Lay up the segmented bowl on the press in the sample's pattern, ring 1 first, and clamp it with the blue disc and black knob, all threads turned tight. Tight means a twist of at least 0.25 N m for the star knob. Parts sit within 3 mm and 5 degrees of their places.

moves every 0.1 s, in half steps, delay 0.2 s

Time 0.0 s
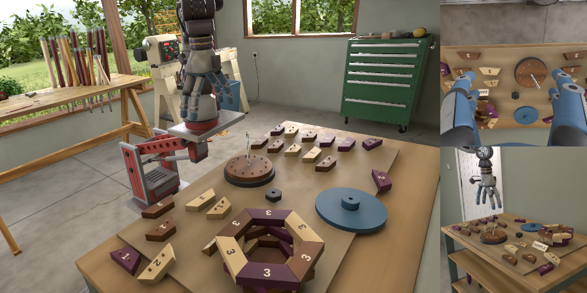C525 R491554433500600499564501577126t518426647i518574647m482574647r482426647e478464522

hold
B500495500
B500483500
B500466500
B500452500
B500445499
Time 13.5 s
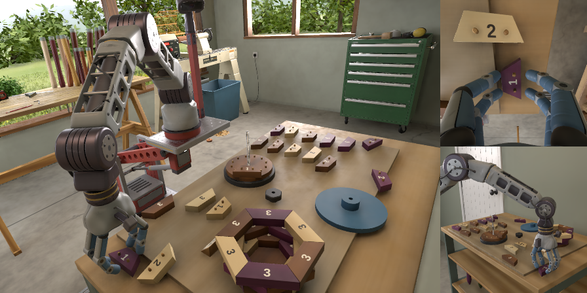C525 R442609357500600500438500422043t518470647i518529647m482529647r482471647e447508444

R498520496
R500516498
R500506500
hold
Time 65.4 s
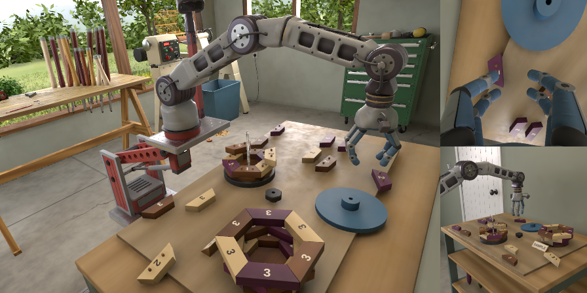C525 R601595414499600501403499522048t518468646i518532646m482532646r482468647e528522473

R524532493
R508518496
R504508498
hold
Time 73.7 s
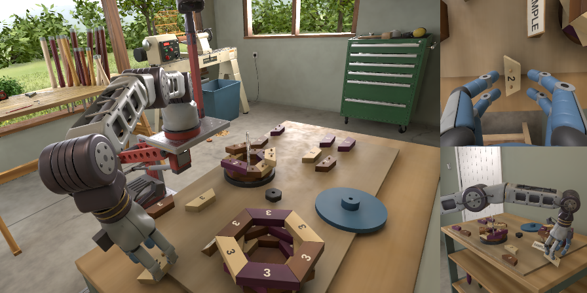C525 R463603348518596519576499435047t518469646i518531647m482531646r482468646e452539430

R506528508t500506500i500495500m500494500r500506500
R502518504t500505500i500495500m500495500r500506500
Rt500503499i500496499m500496499r500504499
R500500500t500507498i500490497m500490497r500510497
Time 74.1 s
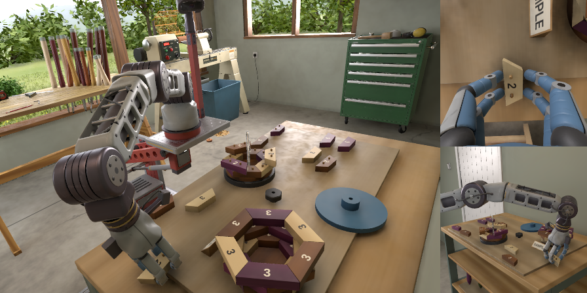C525 R464609350517597519576500434032t518477647i518525647m482524647r482476647e453536431

Rt500511496i500485495m500484495r500516495
Rr500515495
R500498500i500487496m500486496r500513496
R500484502t500508497i500488496m500487496r500512496
R504468508t500508498i500489497m500488497
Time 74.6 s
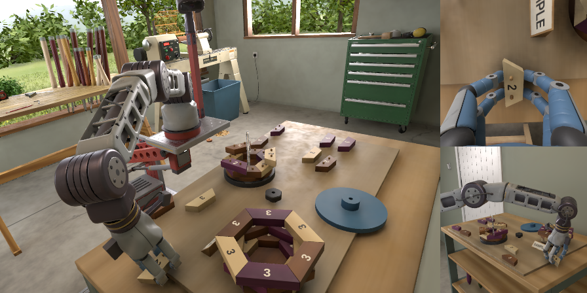C525 R464609350517597519575500434027t518479646i518522646m482522646r482479646e453535431

R513456531498496502500t500507498r500511497
R521456557496492502500m500489497
R530454586494488502500i500490497r500510497
R535460602494484502500t500506498i500491498m500490497r500509497
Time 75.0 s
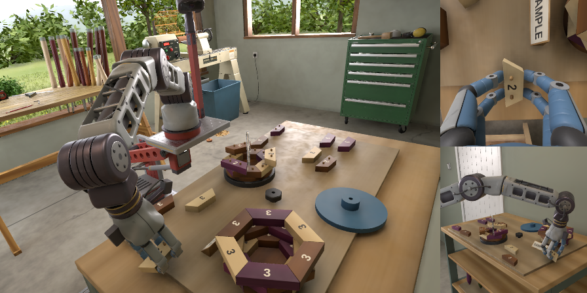C525 R466601356516597518577499436027t518479646i518522646m482522647r482478646e455521437

R543460616492480504500
R542466624490478504500m500491497
R546468628490476504500
R544472628490474506500i500492497r500508497
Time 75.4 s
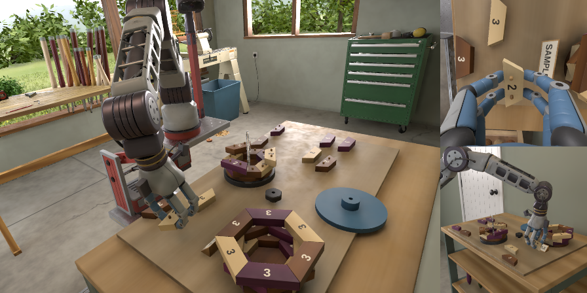C525 R475593379512598513585497447028t518479646i518523646m482522647r482478646e460493455

R546474628490472508500
R546476630490474506500
R548482628492476506500i500490497m500490497r500510497
R548484628492476506500t500508498i500489497m500488496r500511497
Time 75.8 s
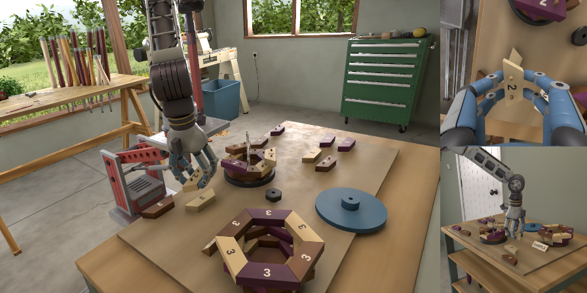C525 R484588405506600506593497465028t518479646i518523646m482522646r482478646e464474478

R546492620494478506500
R545496610496482506500
R542510590498488504500m500489497
R537518570498492502500t500507497i500491497m500490497r500510497
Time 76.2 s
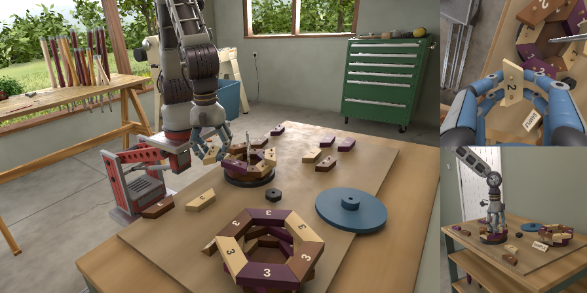C525 R494586430501600501598499480027t518479647i518522646m482521646r482478646e467465498

R526524541t500506498i500491498
R517522519m500491498r500509498
R508518502t500507498i500490497m500490497r500511497
R504508500m500489497
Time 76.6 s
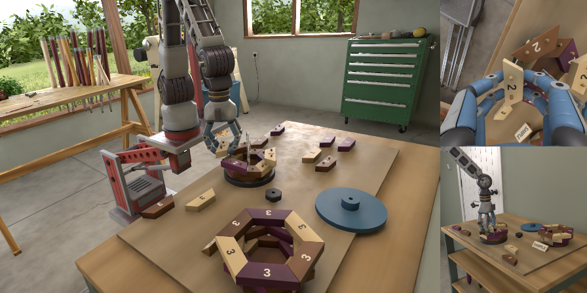C525 R500591440500600500599500483028t518479646i518522646m482522646r482478646e469464502

Rr500510497
Ri500491497m500490497
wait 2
R506508498500498500500
R510516498500496500500
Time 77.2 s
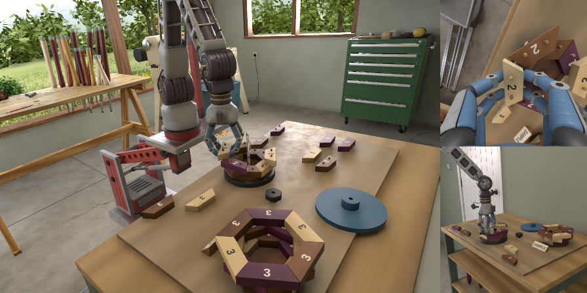C525 R500592440500600500599500483027t518479646i518522646m482522646r482478646e469465501

R508520498500496502500
R502516500
R502514500
R500512500
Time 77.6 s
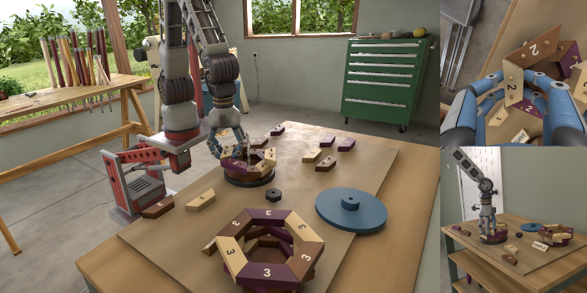C525 R502595439499600500599501485027t518479646i518522646m482522646r482478646e471466498

R500510500
hold
hold
R500500500t500504499i500495499m500495499r500505499
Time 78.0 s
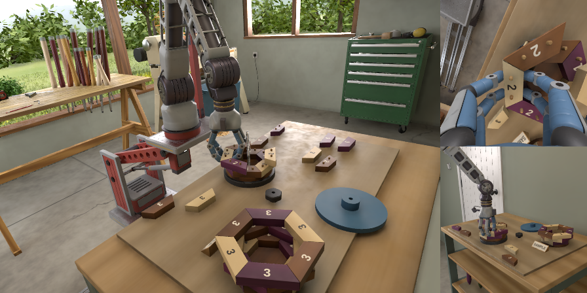C525 R502596439499600500599501485028t518478647i518523646m482522646r482478646e472466497

Rt500501500i500500501m500500501r500501500
R500500500t500499500i500501500m500501500r500499500
hold
Rt500499499i500501499m500500499r500499499
R500498500t500499500m500501500r500499500
R500486500t500495500i500505500m500505500r500495500
R498472502t500492500i500508500m500508500r500492500
R495458516500502500500t500493500i500507501r500493500
R496452532500504500500i500504501
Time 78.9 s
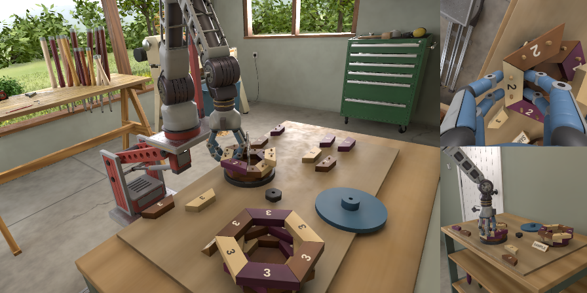C525 R502595439499600500599501485037t518474646i518527646m482526647r482474646e471465499

R511456561500508500500t500498500m500502500
R532468582500510500500
R553482601500514500500
R567496607502516500500
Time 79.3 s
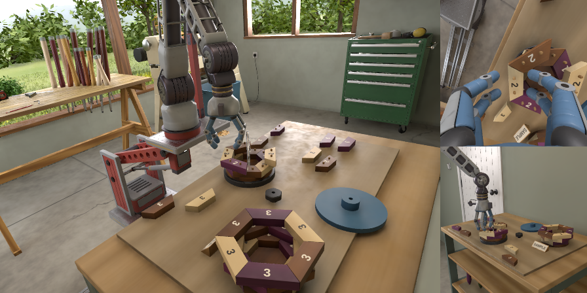C525 R503586448499600500598500481048t518468646i518532647m482531646r482469646e467461512

R577504610502520500500
R581510606500520500500
R583514604500522500500
R585518602502522498500
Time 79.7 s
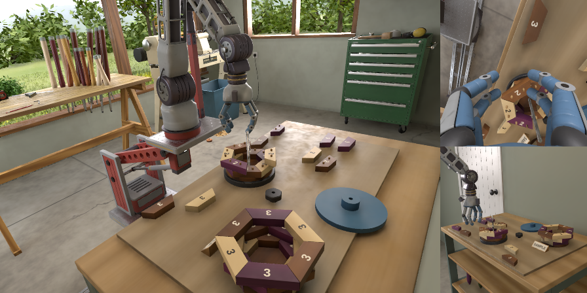C525 R517585470499600500595501469048t518468646i518532647m482532646r482468646e468460520

R587522600502520498500
R587526598502520498500
R587530598500518500500
R584534594500516500500
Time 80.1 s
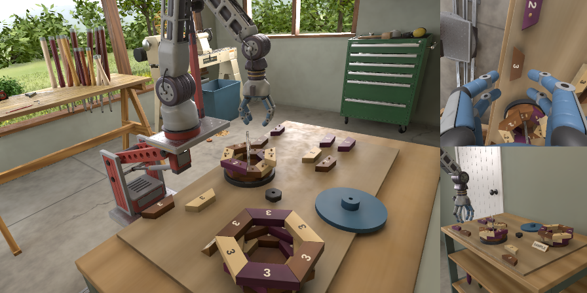C525 R535589491499600499590501456048t518468646i518532647m482532646r482468646e477461523

R574538582502512498500
R557540565502510498500
R536540540
R519534519
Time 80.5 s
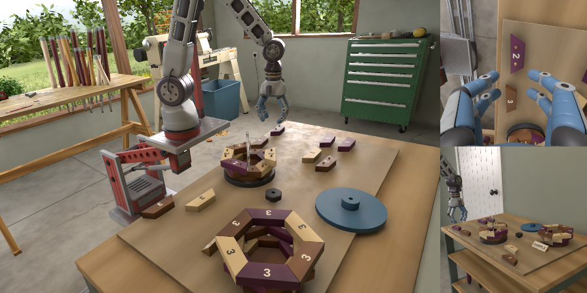C525 R551596509499600500584501446048t518468646i518532647m482532646r482468646e490465525

R508518504
R502506502
hold
hold
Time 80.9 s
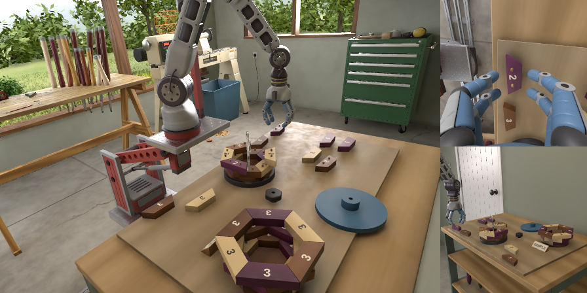C525 R555601513499600500584501445048t518468646i518532647m482532646r482468646e495467525

hold
R502516500t500503500i500496500m500497500r500503500
R504532500500502498500t500507500i500493500m500493500r500506500
R504540500t500509500i500495500m500490500r500510500
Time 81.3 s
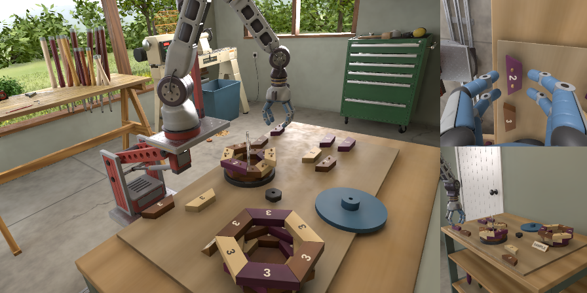C525 R555602513500600500584500445047t518469646i518531647m482531646r482469646e496468525

R500532500t500504500i500494500m500495500r500504500
R500520500t500504500i500495500m500495500r500504500
Ri500495499m500496499r500504499
R500502502t500508498i500489497m500489497r500511497
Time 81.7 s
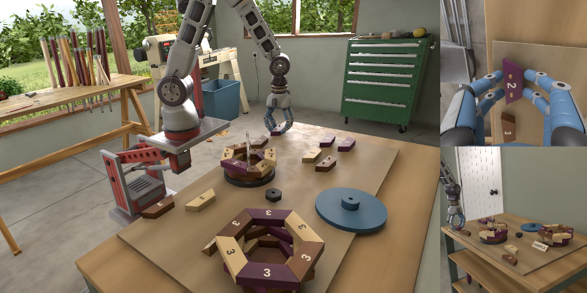C525 R555609513500600500583500444032t518476646i518524647m482523647r482476646e501470524

Rt500512496i500483494m500483494r500517494
Ri500483494m500482494r500517494
R500496498i500485494m500484494r500516495
R498482496i500485495r500515496
R497464488500506500500t500510497i500486496m500485495
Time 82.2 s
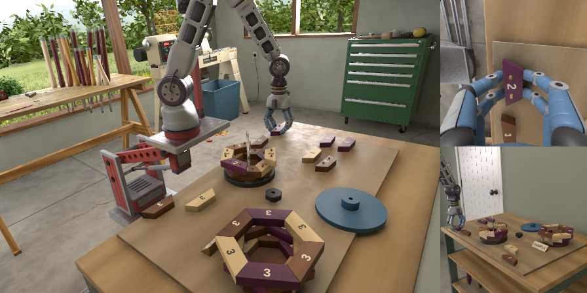C525 R555609514500600500583500444027t518479646i518522646m482521646r482478646e501470524

R486446461500526500500r500515495
R473440429500548500500i500487496
R465442404500572500500t500509497m500486496r500514496
R461450394500588502500i500488496m500487496r500513496
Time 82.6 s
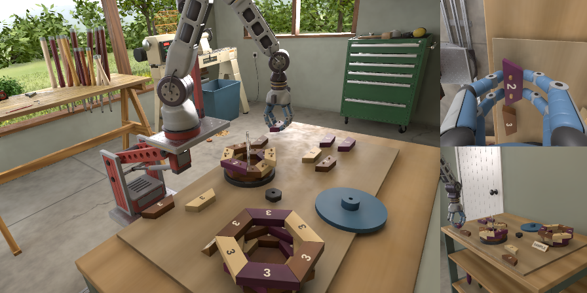C525 R553601508501600500576500435027t518479646i518522646m482521646r482478646e492466523

R459458394500594502500t500508497
R461464396498596502500m500487496
R461470396498596502500i500489496r500512496
R459476394498594502500i500488496r500513496
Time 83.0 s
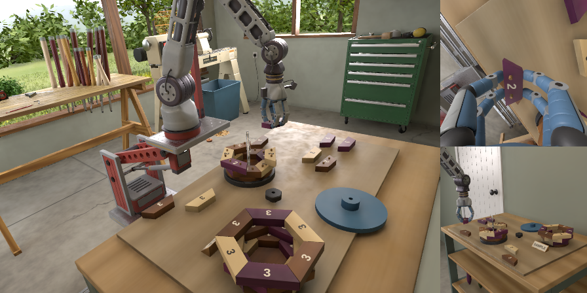C525 R545591487500600501524501403027t518478646i518522646m482521646r482478646e483464517

R457482390498590500500
R457490392498582500500t500510497i500487496m500485495r500514495
R460506406500562502500r500515495
R467520426500542502500
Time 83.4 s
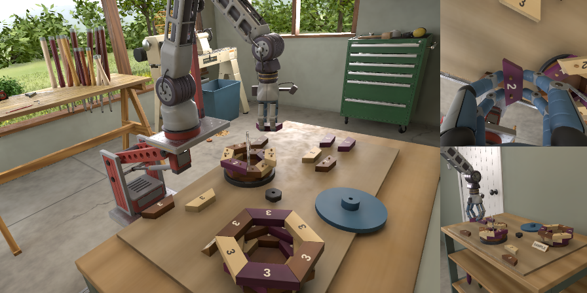C525 R536586464501600500459501409027t518478646i518522646m482521646r482478646e479464510

R478526455498520502500t500509497r500514495
R487524477498506500500
R494516494
hold
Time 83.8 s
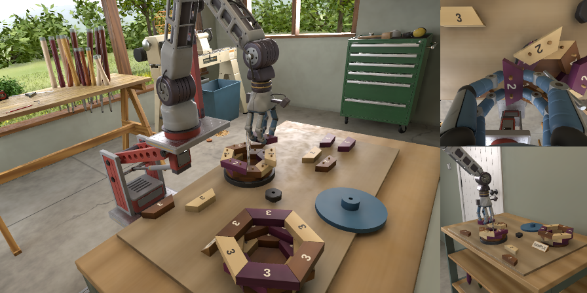C525 R530590451500600501436501423027t518479646i518522646m482521646r482478646e481467503

hold
R502500500
hold
hold
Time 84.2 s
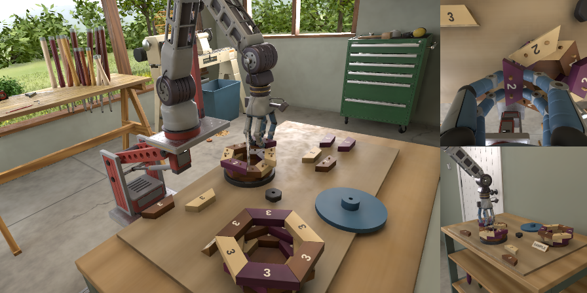C525 R529591451500600500436501423027t518479646i518522646m482521646r482478646e481467503

hold
R496508496
R492516492500498502500
R492518492
R496516496
R500514498
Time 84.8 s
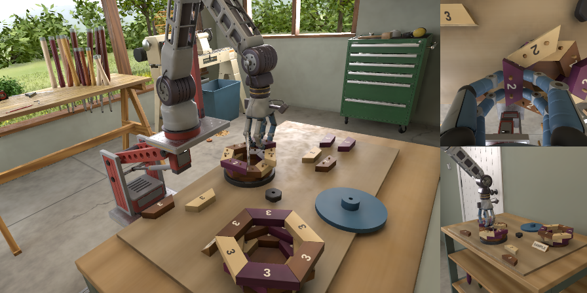C525 R528593450500600500437500422027t518479646i518522646m482521646r482478646e482468501

R500514500
R500508500
hold
hold
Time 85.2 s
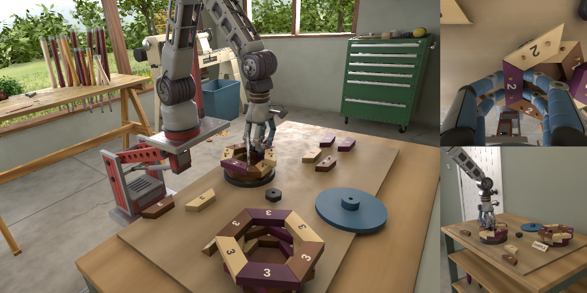C525 R528596449500600500437500422027t518479646i518522646m482521646r482478646e483468500

Rt500507498i500490497m500489497r500511497
R500500500t500502499i500497499m500496499r500504499
Rt500499500i500501500m500501500r500499500
hold
Rt500499500
R500498500t500499500i500501500m500501500r500499500
R502488500t500497500i500503500m500503500r500497500
R504476500500498500500t500493500i500507500m500508500r500492500
R520464501500490500500t500493500i500507500m500508500
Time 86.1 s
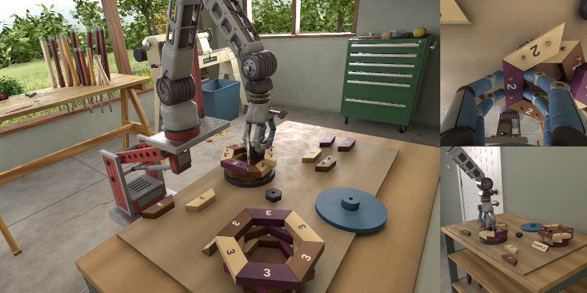C525 R528596449500600500437500422032t518476646i518524646m482524646r482476646e483468500

R540462502500476500500
R564470497500456500500i500503500
R583484488500436500500t500499500
R593496480500422500500
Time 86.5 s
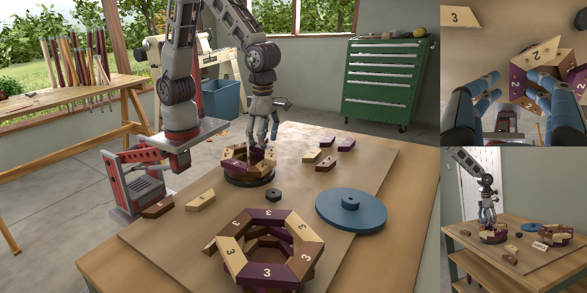C525 R534588449500600500447500415046t518469646i518531646m482532646r482469646e484468502

R593504478500416498500
R589512480502414498500
R587516480502414500500
R589522476500416500500
